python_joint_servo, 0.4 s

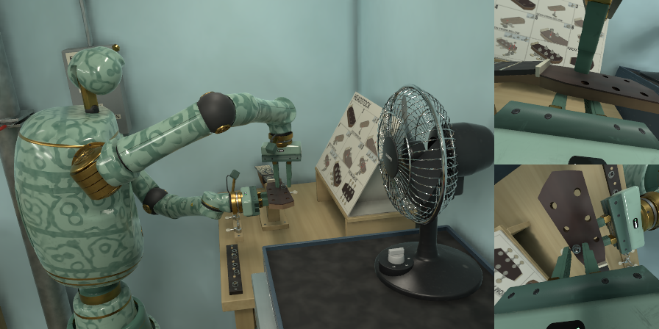R joints 125 19 -127 76 -83 87 134, 573 -150 216, -1 0 -100, -90 44 1, 22. L joints 35 -12 -57 82 -45 -57 -96, 568 -146 171, 97 -25 2, -25 -97 -1, 27. Torso joints 297. Base. Camera 124 -1350 735, 26 91 -33, 95 -30 -9
right.servo_j([2.190, 0.335, -2.210, 1.319, -1.441, 1.523, 2.331])
right.gripper.move(0.022)
left.servo_j([0.614, -0.213, -0.998, 1.438, -0.791, -0.988, -1.678])
left.gripper.move(0.027)
torso.move(0.297)
base.move(0.000, 0.000, 0.000)

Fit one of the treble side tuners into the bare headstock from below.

right.servo_j([2.254, 0.367, -2.178, 1.416, -1.457, 1.521, 2.146])
right.gripper.move(0.026)
left.servo_j([0.514, -0.153, -1.047, 1.492, -0.887, -1.001, -1.596])
left.gripper.move(0.036)
